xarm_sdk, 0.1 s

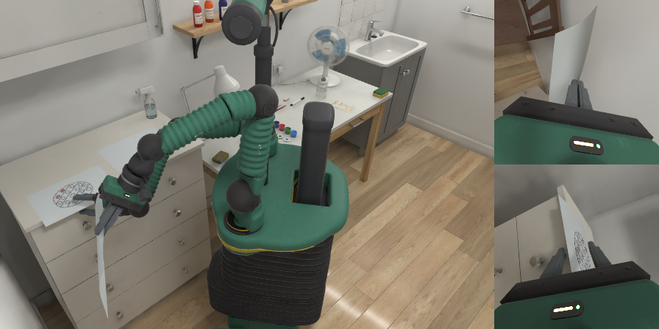R 694 130 210, 97 -13 -21, 19 -15 97, 54. L 392 453 469, 50 42 -76, 69 33 64, 2. Base. Camera -103 1087 1230, 13 -78 -61, -99 -16 -1
right.set_servo_cartesian([694.2, 130.1, 209.6, 102.3, -6.8, 80.9])
right.set_gripper_position(414)
left.set_servo_cartesian([392.4, 453.5, 468.6, 139.7, -7.4, 121.5])
left.set_gripper_position(12)
base.move(0.0, 0.0, 0.0)

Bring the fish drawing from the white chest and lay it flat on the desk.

right.set_servo_cartesian([690.3, 130.7, 209.8, 102.1, -6.8, 80.9])
left.set_servo_cartesian([392.3, 453.6, 468.6, 139.7, -7.4, 121.5])
left.set_gripper_position(4)
base.move(0.1, 0.1, 0.0)
